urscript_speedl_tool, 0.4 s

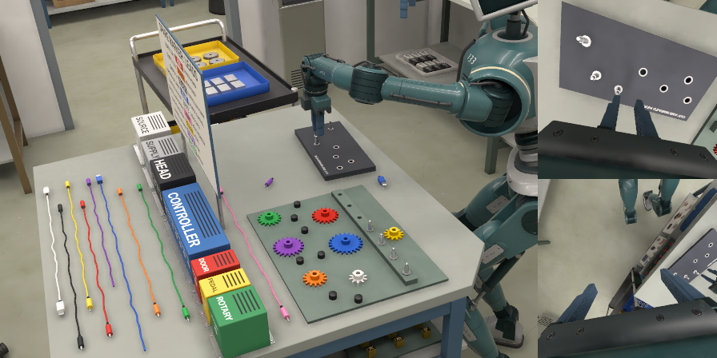R 381 635 1999, 0 100 0, -38 0 -92, 110. L 74 904 1748, 0 100 0, 31 0 -95, 26. Base. Camera 986, -4 52 85, 100 8 0

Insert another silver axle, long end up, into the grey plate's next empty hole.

speedl(in_tool([0.000, 0.000, 0.000, 0.00, 0.00, 0.00]), a=5) # right
rq_move(0) # right
speedl(in_tool([-0.021, 0.217, -0.018, 0.00, 0.00, 0.00]), a=5) # left
rq_move(195) # left
set_base([0.000, 0.000, 0.000])
